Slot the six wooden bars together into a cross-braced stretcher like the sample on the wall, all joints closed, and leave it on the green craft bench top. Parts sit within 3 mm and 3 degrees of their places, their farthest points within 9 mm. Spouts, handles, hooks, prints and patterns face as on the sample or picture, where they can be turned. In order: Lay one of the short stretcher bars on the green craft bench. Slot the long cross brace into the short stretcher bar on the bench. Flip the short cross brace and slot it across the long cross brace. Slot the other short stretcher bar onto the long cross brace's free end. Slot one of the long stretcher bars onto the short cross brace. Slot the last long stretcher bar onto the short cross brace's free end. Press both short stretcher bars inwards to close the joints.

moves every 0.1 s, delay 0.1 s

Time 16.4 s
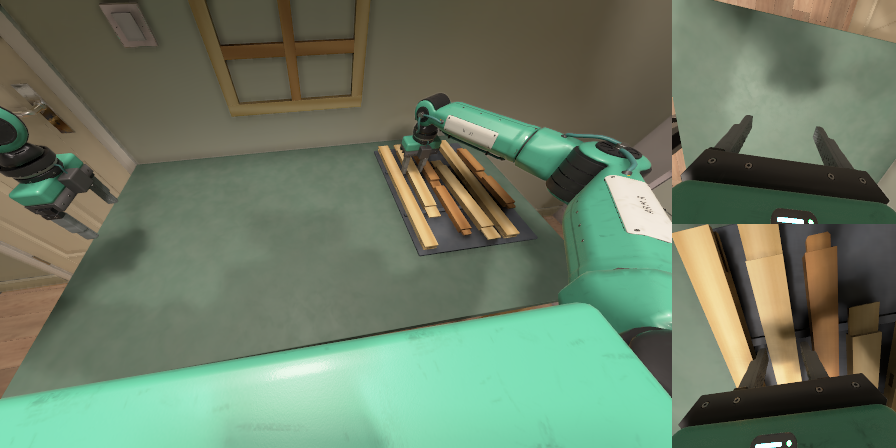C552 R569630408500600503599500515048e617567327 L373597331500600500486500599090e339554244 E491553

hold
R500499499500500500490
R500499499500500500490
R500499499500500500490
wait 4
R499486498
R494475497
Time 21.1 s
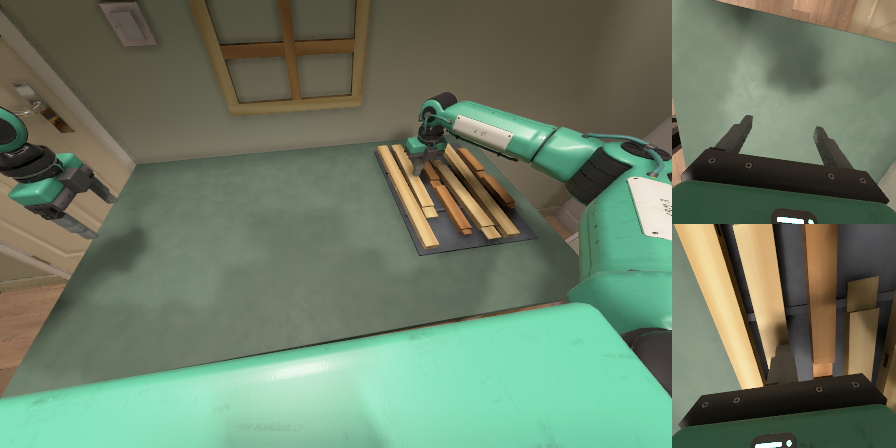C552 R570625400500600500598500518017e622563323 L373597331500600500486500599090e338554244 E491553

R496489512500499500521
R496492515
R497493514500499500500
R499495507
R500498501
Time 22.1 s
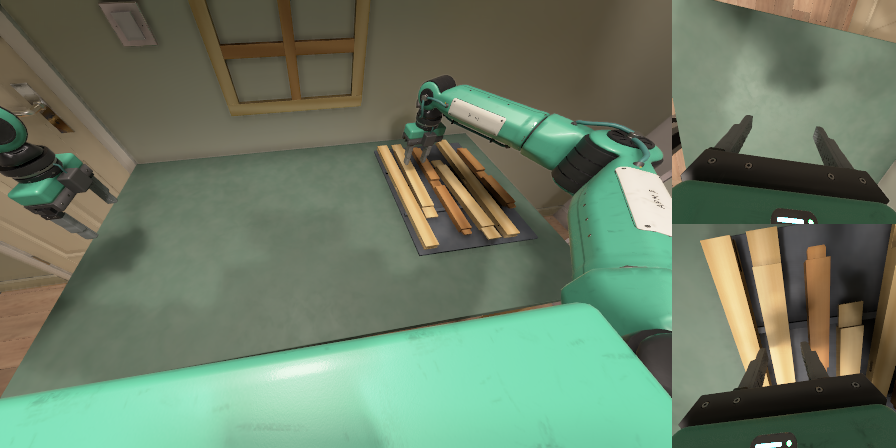C552 R568621408500600501598500518048e617562327 L373597331500600500486499599090e339554244 E491553

R498517499503504501500
R499514500
R500513500
R500512499
R500508499
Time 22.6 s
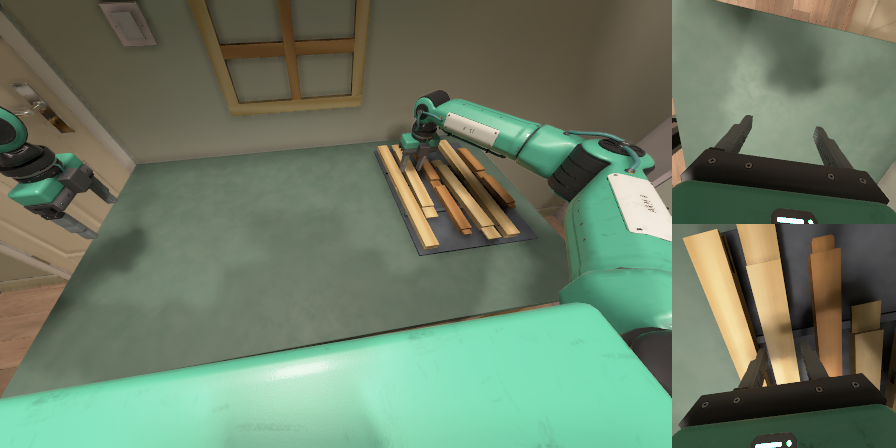C552 R567629408499600504599500514048e617566327 L373597331500600500486500599090e339554244 E491553

hold
hold
R501499499500500500460
R501499499500500500460
R501499499500500500462
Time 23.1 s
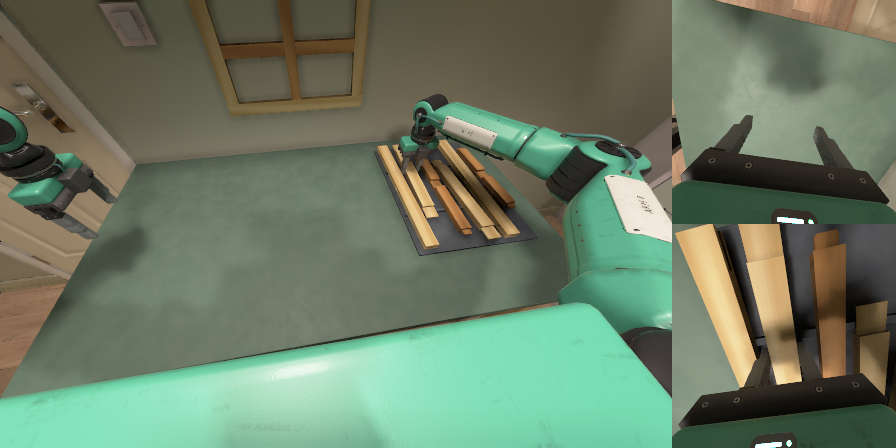C552 R567630408499600504599500514038e617567327 L373597331500600500486499599090e339554244 E491553

hold
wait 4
R499485499
R497473498
R488469494
R478473489
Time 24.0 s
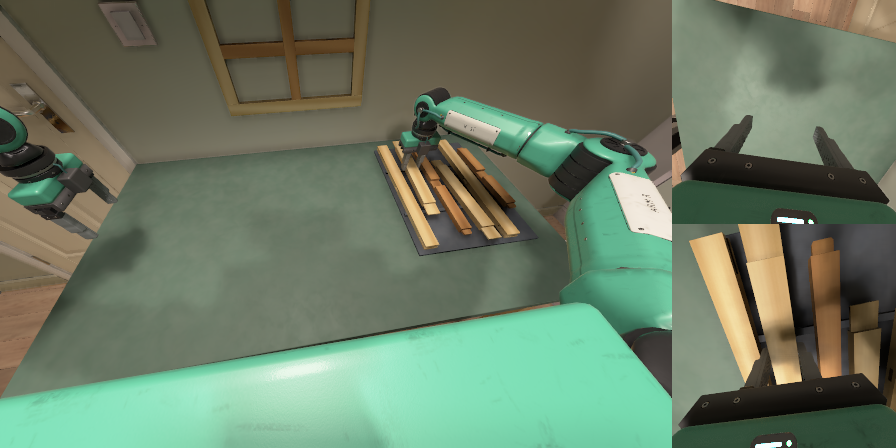C552 R566623407499600504599500514037e617563327 L373597331500600500486500599090e338554244 E491553

R464484484
R454495480e484498510
R449501478e480499512
R449501477
R449502477499500500500
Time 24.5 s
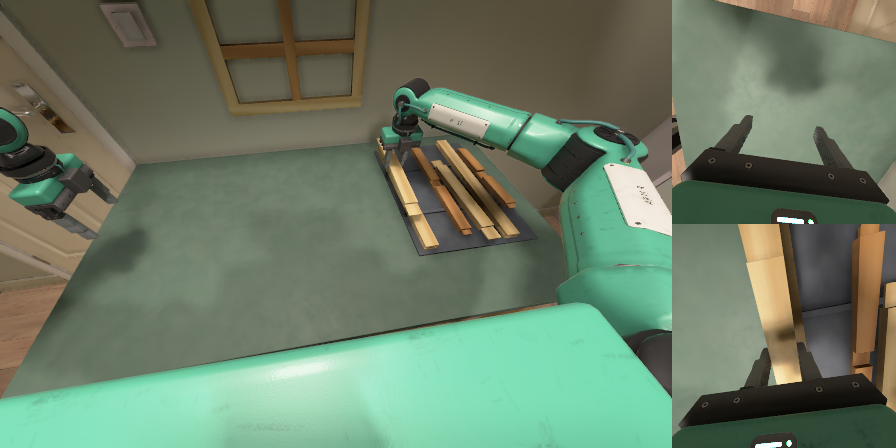C552 R543618398500600504599500514037e610562332 L373597331500600500486500599090e339554244 E491553

R449501477
R449501477
R449501477
R449501478
R449501478
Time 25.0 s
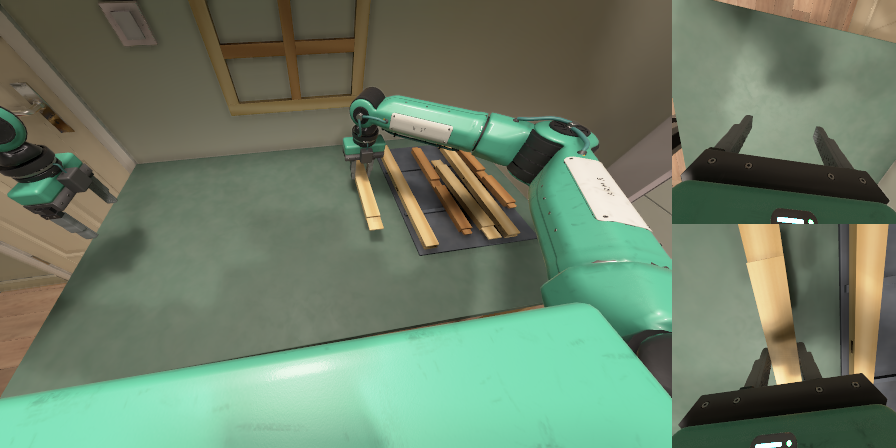C552 R515620387500600503599500514037e594563339 L373597331500600500486500599090e339554244 E491553

R449501477
R450501477499500501500
R450501477
R450500478
R450500478500500500500
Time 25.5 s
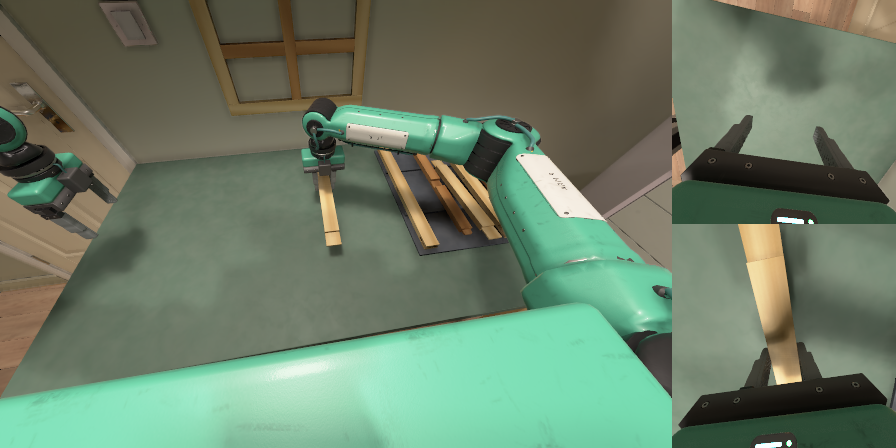C552 R487621375499600502599500514037e573565343 L373597331500600500486500599090e339554244 E491553

R450501477
R450501477
R449501477
R449500477
R450500477
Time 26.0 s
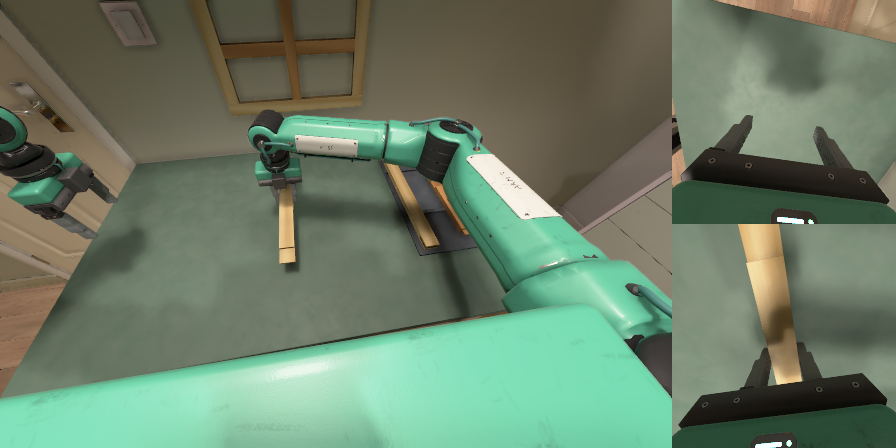C552 R459622363500600502599500514037e548566343 L373597331500600500486500599090e339554244 E491553

R450501478499500501500
R450502478
R452508478
R456515479
R467521485
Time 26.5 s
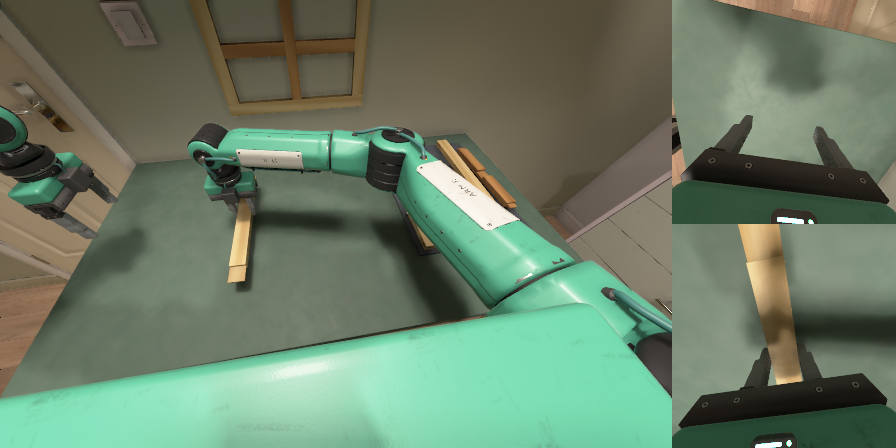C552 R432625352500600500599500514037e522567336 L374597331500600500486499599090e339554244 E491553

R481523491
R493518496
R499511498
R501504499
hold
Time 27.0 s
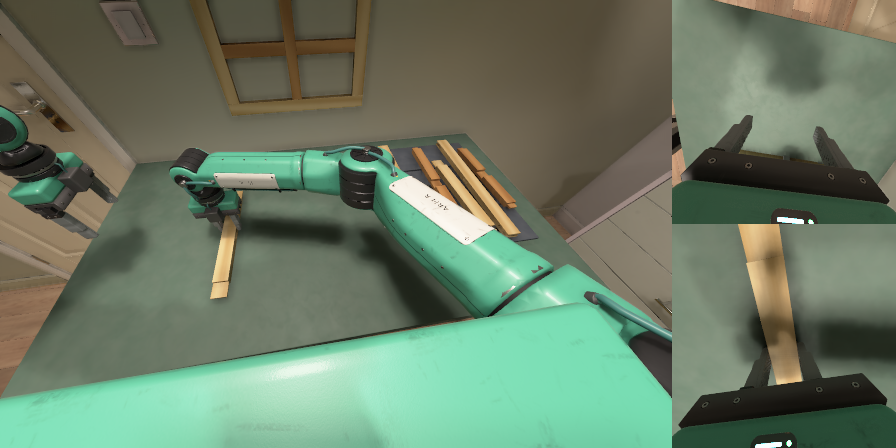C552 R424634349499600500599501514037e516571332 L374597331500600500486499599090e339554244 E491553

hold
R501499500
hold
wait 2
R501499499500500500513
hold
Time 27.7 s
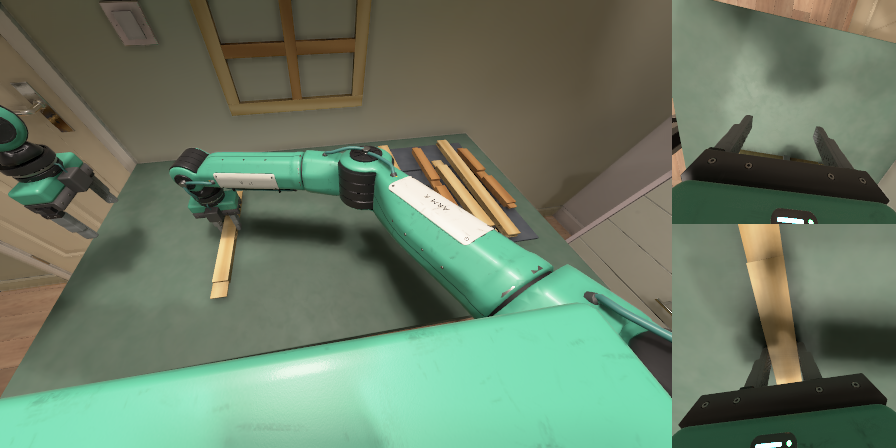C552 R424634349499600500599501514039e516571332 L374597331500600500486500599090e339554244 E491553

hold
R502499499
R502498499
R502489499
R502477499
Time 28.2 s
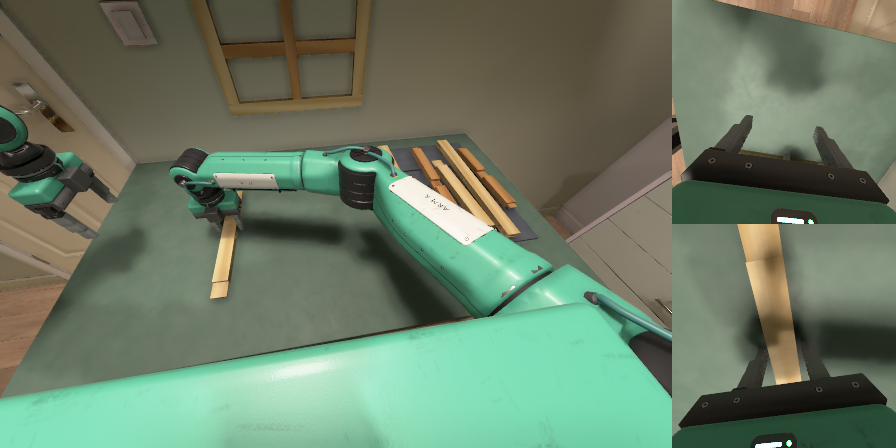C552 R424634349499600500599501514050e516571332 L374597331500600500486500599090e339554244 E491553

R510471502
R521472505
R535480510
R547490514500500500497
R553495517 L504500500
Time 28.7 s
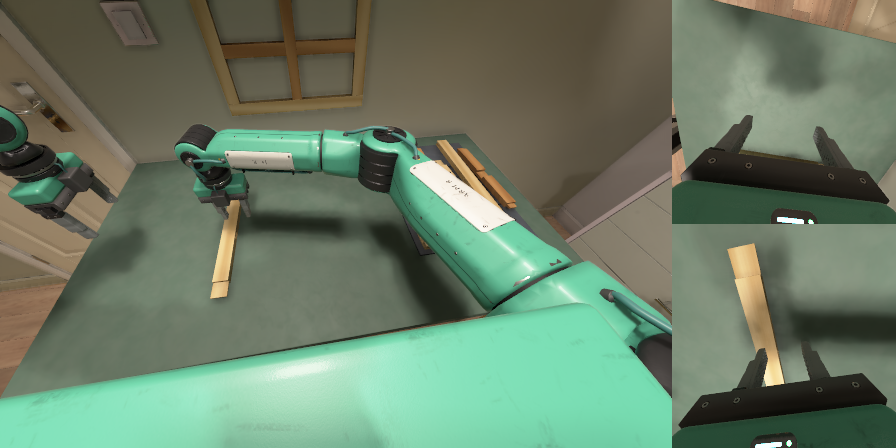C552 R438621353499600501599501514047e531565339 L374597331500600500486499599090e339554244 E491553

R554496516 L507502501
R553496515 L509505501
R553497516 L512507501
R553497516499500499500 L515508502
R554497516 L517509503
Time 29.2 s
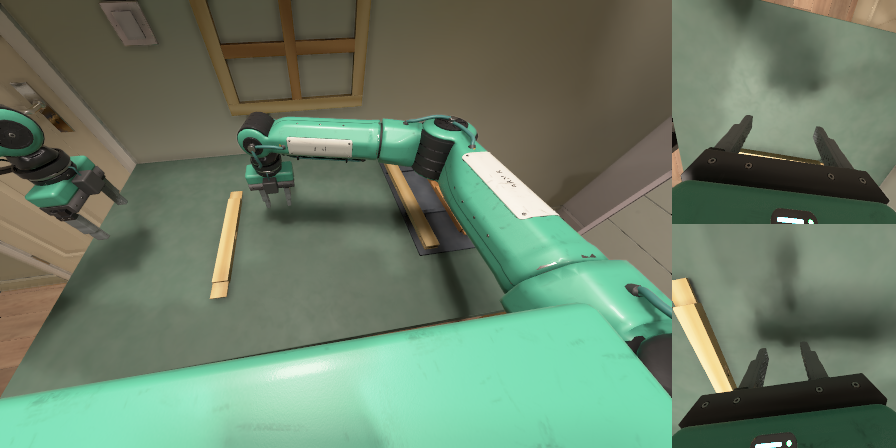C552 R466620362499600501599501514047e558564344 L379600332500600500486499599090e340555247 E491553

R554496515 L518511503
R553496515 L519511503
R553496516 L519511503
R553496516500500500497 L519511503
R554496516 L519511503
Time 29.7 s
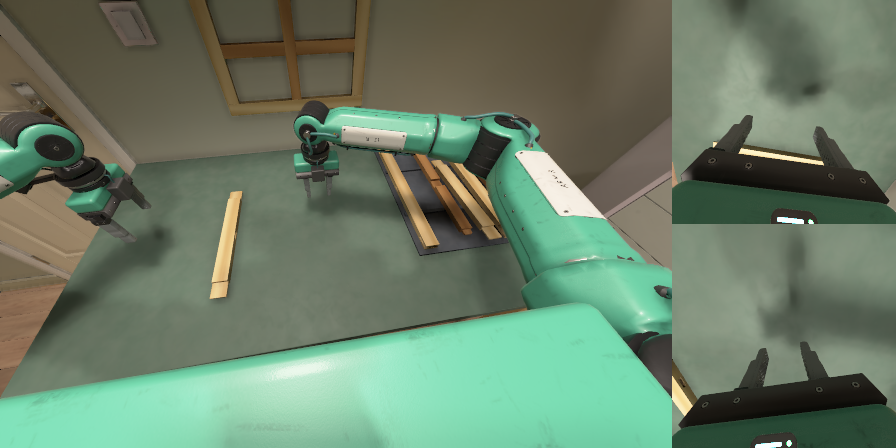C552 R494618371499600500599501514045e584562342 L388607334500600501486499599090e341557253 E491553

R554497516 L519511503
R553497516 L519511503
R553496516 L519511503
R553496516 L519511503
R553496516 L518510503e505502515
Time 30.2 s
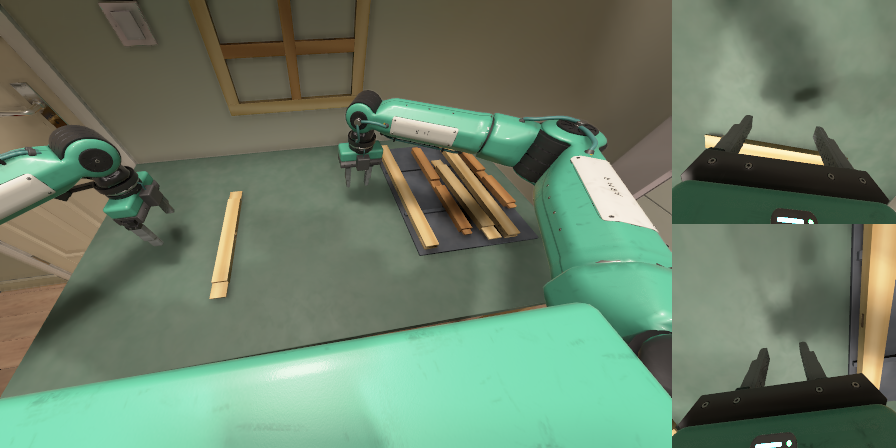C552 R523617379499600501599501514044e606561334 L398614336500600500486499599090e343560259 E491553

R553496515 L519511504e506501517
R553496515 L519511504
R553497516499500499500 L519511503
R553496516500500499497 L518511503
R553497516 L518511503
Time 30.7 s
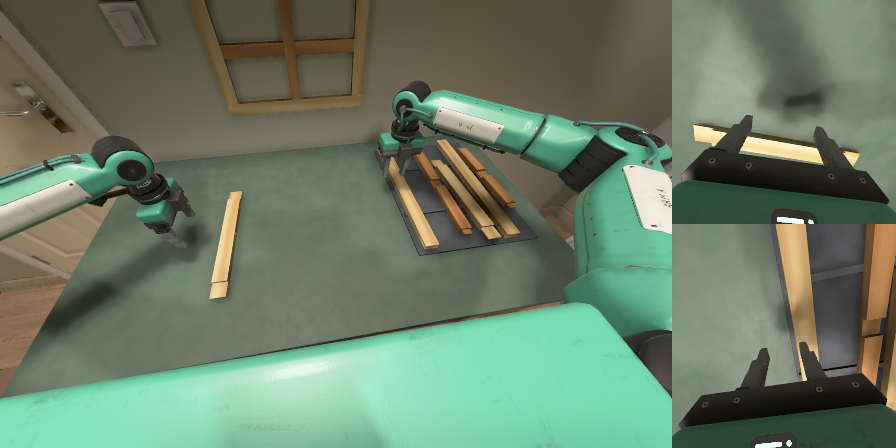C552 R551615388500600500599500514043e621560325 L408620338500600501486499599090e345561267 E491553

R553497516500499500500 L517510503
R551497515 L515508502
R549496514 L511507502
R538496511 L508505501
R524497507 L506504500
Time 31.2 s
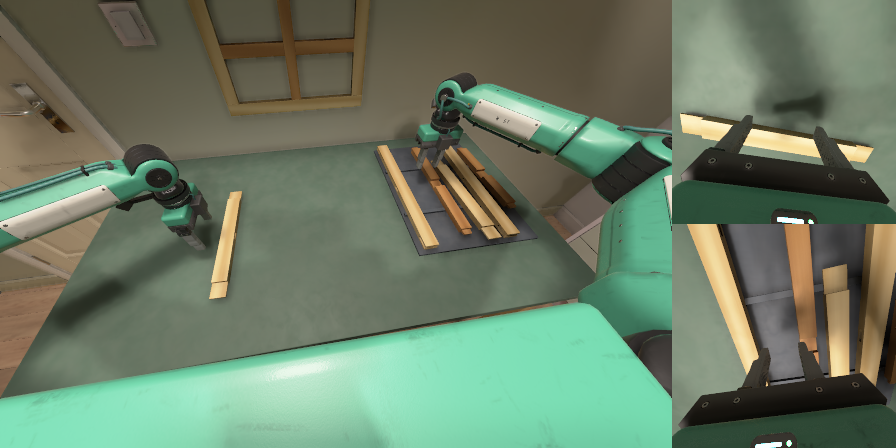C552 R577614396499600500599501515041e629560318 L415625340500600501486499599090e348564273 E491553

R511498503 L503502499500500500500
L501500499
hold
hold
hold
hold
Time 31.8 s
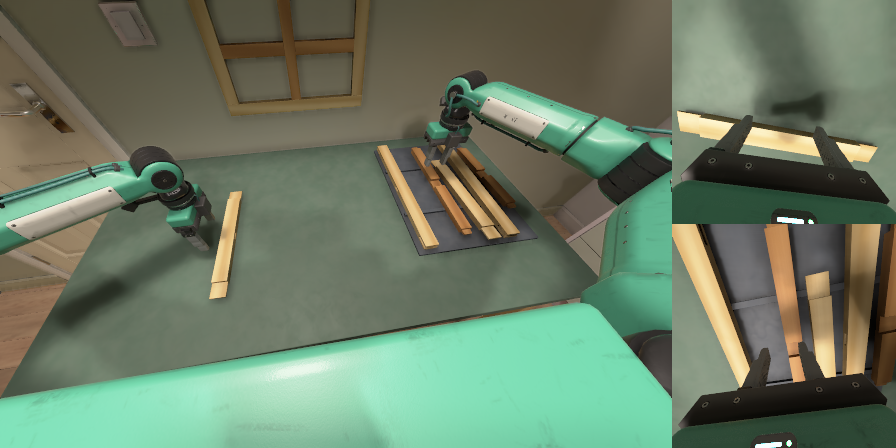C552 R580614397500600500599500515041e630559317 L416626340500600500486499599090e349564273 E491553

hold
R500499499
L499499500
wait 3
R505510500
R510520500
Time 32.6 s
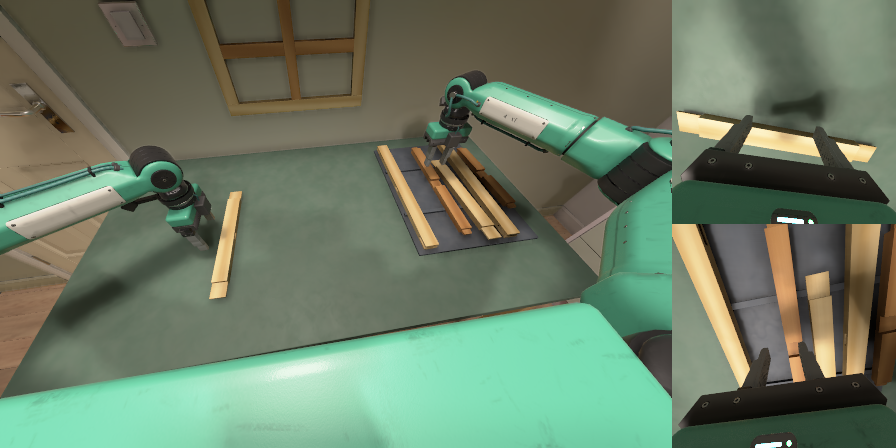C552 R581615397500600500599500515041e630560317 L415626340500600501486499599090e349564274 E491553

R511522500
R509519500
R505516500
R501515499
R500514499 L500500499
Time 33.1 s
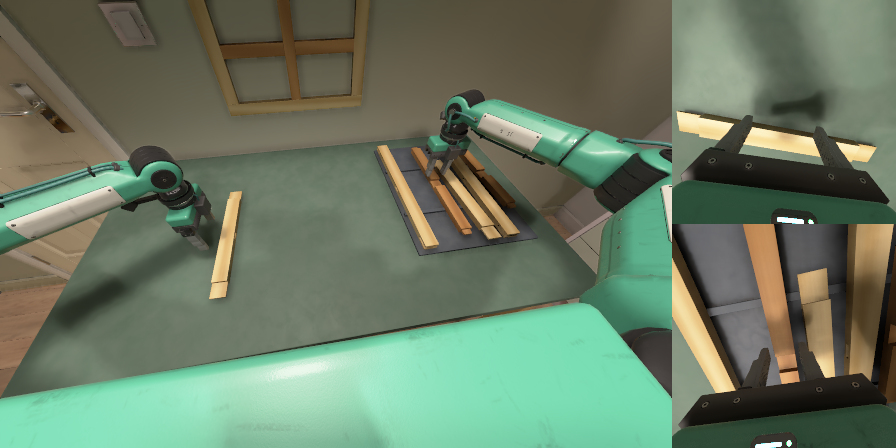C552 R584626398500600500599500515041e630564316 L415625340500600501486499599090e348564273 E491553

R500513499
R500508499
hold
hold
R500499499500500500460
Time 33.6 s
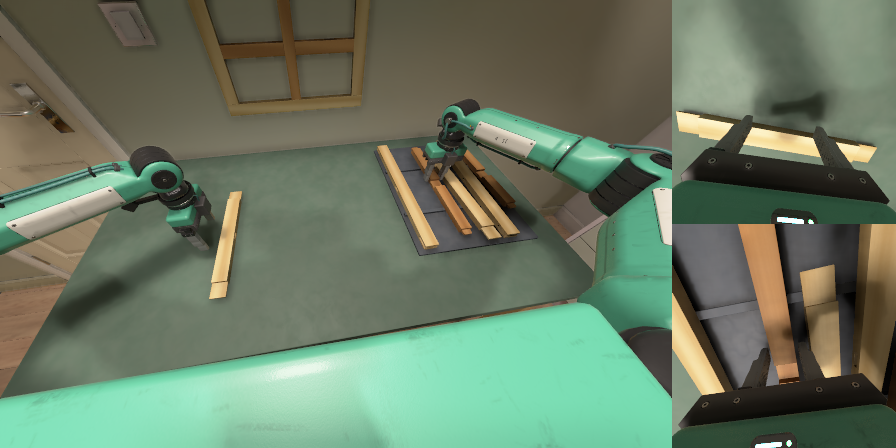C552 R585630398500600500599500515041e630565316 L415626340500600500486499599090e349564273 E491553

R500499499
L500499499
hold
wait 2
R499486498
R496473497500501500500
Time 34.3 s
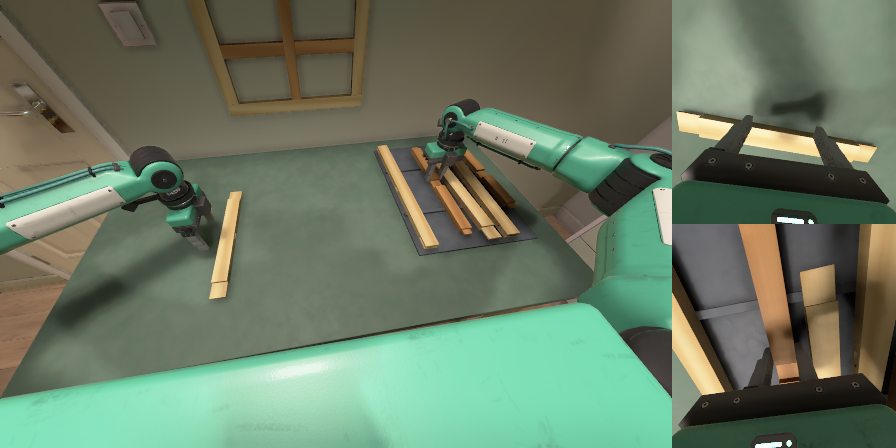C552 R584628397500600500599500515031e630565316 L415626340500600500486500599090e348564273 E491553

R486471492500506500500
R476478486500511500500
R468488483500515500500e495495505
R463497481500518500500e492497508
R461501480500519500500 Le501499502
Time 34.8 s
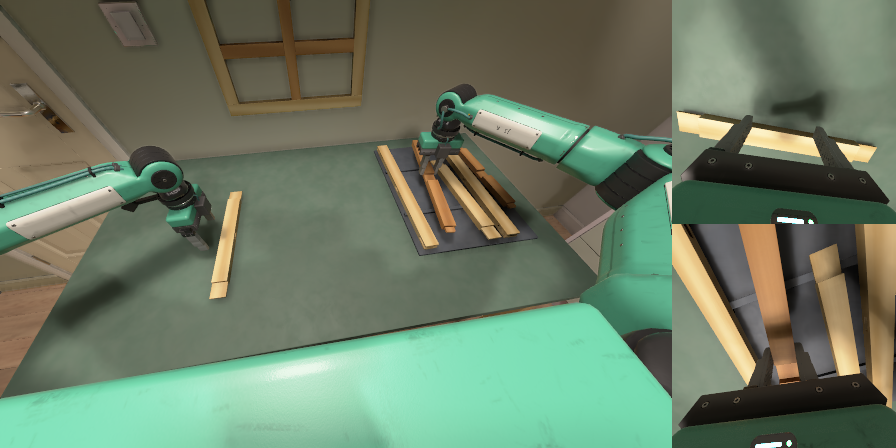C552 R573619392500600500600500497031e630562317 L415626340500600500486499599090e348564273 E491553

R461501479500519500500
R462500479500519500500
R462501479500519501500
R462500480500519501500
R462500479500519500500 L500500499
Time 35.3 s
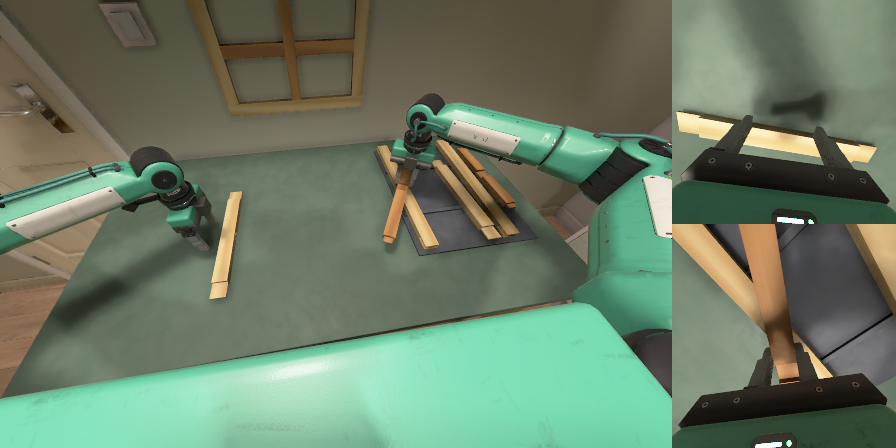C552 R550621380500600500591501458031e624562322 L415626340500600500486500599090e349564273 E491553

R462500479500519500500 L502505500
R462501480500519501500 L503511502500501500500
R462501480500519501500 L504514503
R462501480500519500500 L503514503500501500500
R462501479500519500500 L504511501500501500500
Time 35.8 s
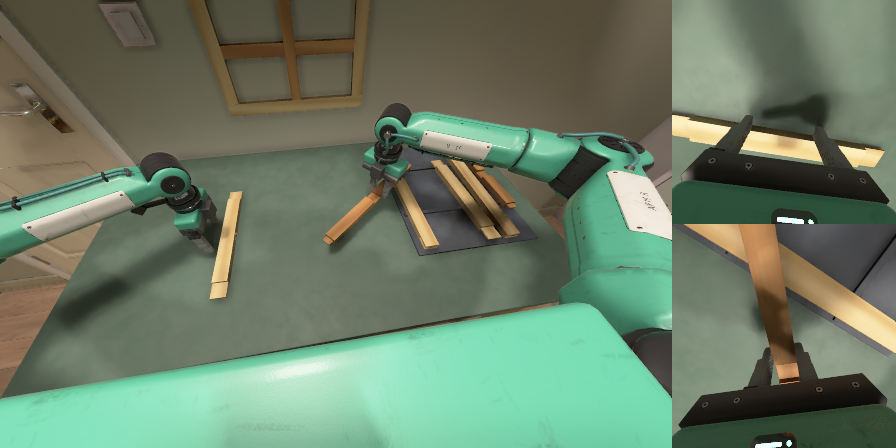C552 R529622370500600501570501429031e614565329 L417632341500600500487500599090e350567275 E491553

R462501479499519501500 L504508501
R463500479500519501500 L505504501500501500500
R463500479500519501500 L505501500
R462501479500519501500
R462502479500519500500
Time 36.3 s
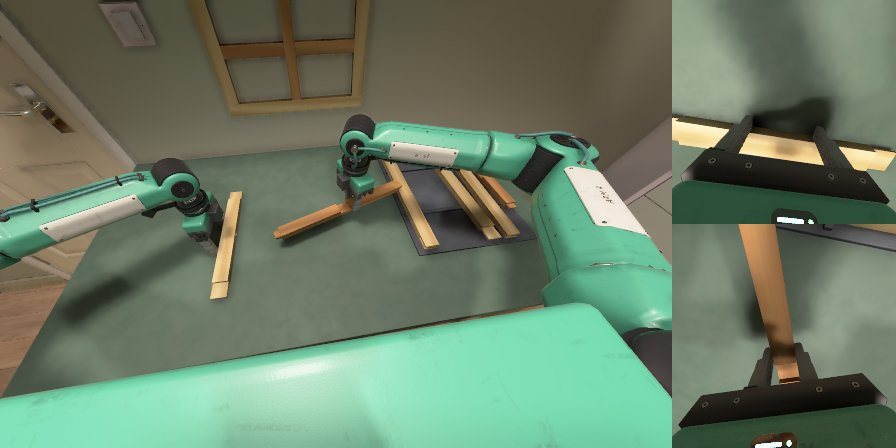C552 R509623359499600500540501408031e600568336 L419634342500600500488500599090e351568277 E491553

R461508479500518500500
R463516480500517501500
R471522484500513501500
R482523489500507501500
R492514494500503501500
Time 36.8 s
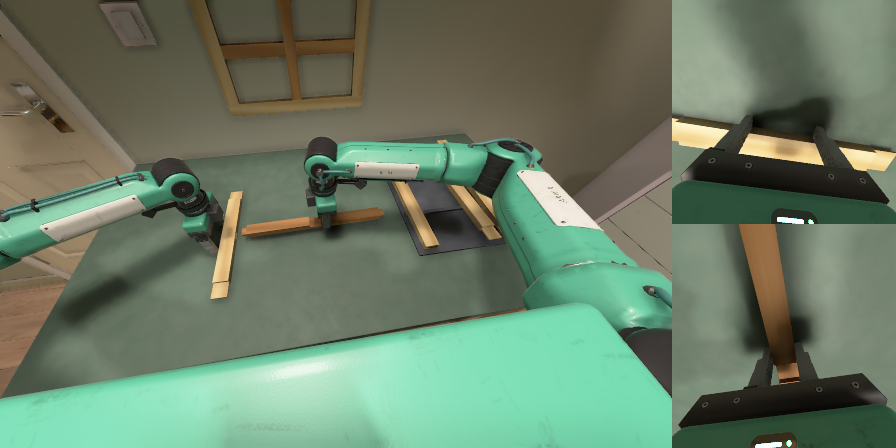C552 R492632351499600500515500401031e585575340 L419634342500600500488500599090e352568277 E491553

L501499499
R501499499500500500500
hold
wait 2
R499500499500501500500
R498501498
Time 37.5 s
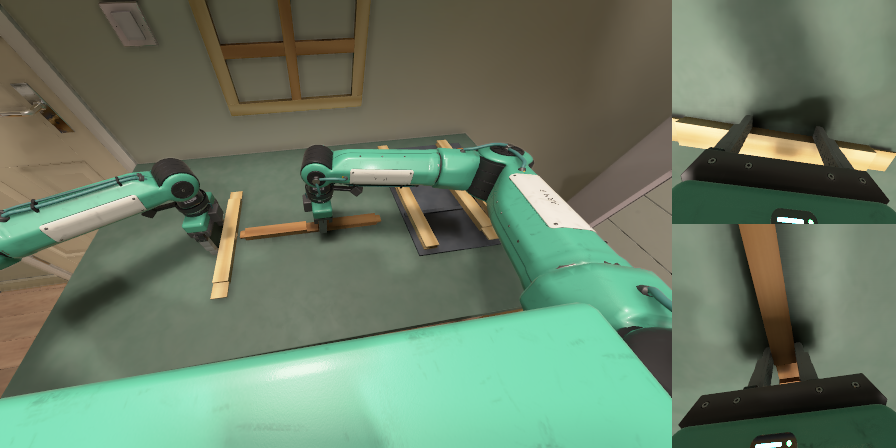C552 R491633350499600500514500401031e584576340 L419634342500600500488500599090e351568277 E491553

R497502497500501500500
R496501498
R496500498
R496499499
R496499499
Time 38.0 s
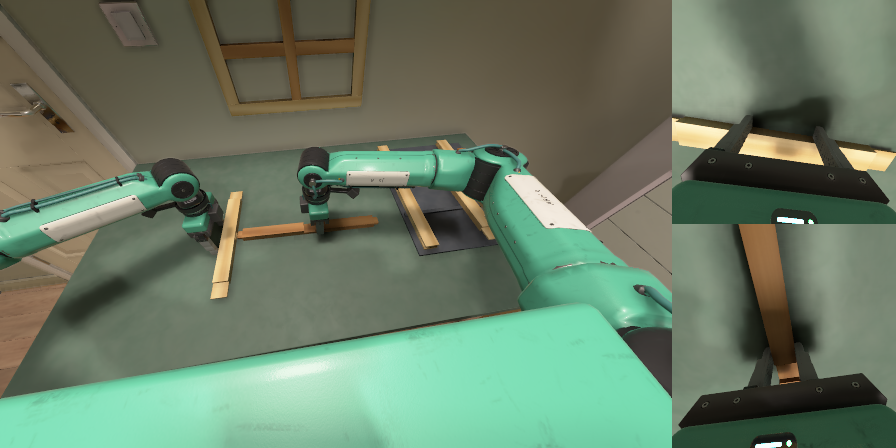C552 R488634350499600500513500401031e582577340 L419634342500600500488500599090e351568277 E491553

R496499499
R496499498
R496499498
R495499498
R496499499
